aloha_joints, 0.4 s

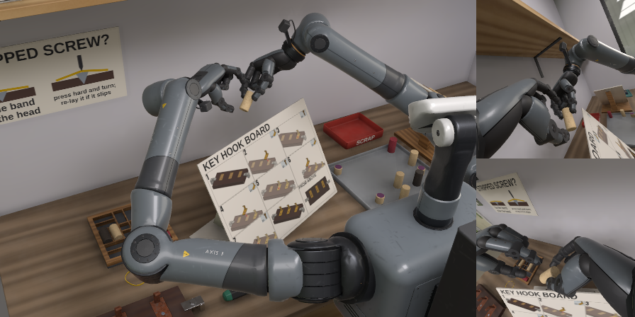R joints 83 37 -40 82 91 -78 70, 618 74 1109, -39 64 -67, 92 22 -33, 9, tips 17 28 123, 25 63 125, 6 45 63, -14 43 56. L joints 55 72 -22 102 127 -48 -13, 604 128 1132, 13 -68 -72, -53 57 -63, 39, tips 17 -8 123, 27 -83 125, 6 -44 75, -13 -40 66. Torso joints 518. Base. Camera -441 627 1793, 72 -35 -60, -43 -90 1
[0.960, 1.260, -0.391, 1.777, 2.211, -0.831, -0.231, 0.40, 0.017, -0.008, 0.123, 0.027, -0.083, 0.125, 0.006, -0.044, 0.075, -0.013, -0.040, 0.066, 1.457, 0.646, -0.704, 1.438, 1.596, -1.367, 1.229, 0.09, 0.017, 0.028, 0.123, 0.025, 0.063, 0.125, 0.006, 0.045, 0.063, -0.014, 0.043, 0.056, 0.518, 0.000, 0.000, 0.000]

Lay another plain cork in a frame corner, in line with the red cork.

[0.956, 1.222, -0.455, 1.815, 2.153, -0.755, -0.220, 0.34, 0.017, -0.012, 0.123, 0.026, -0.078, 0.125, 0.006, -0.044, 0.075, -0.013, -0.040, 0.066, 1.451, 0.647, -0.706, 1.444, 1.593, -1.363, 1.229, 0.00, 0.020, 0.039, 0.120, 0.024, 0.052, 0.122, 0.006, 0.045, 0.063, -0.013, 0.043, 0.056, 0.521, 0.000, 0.000, 0.000]
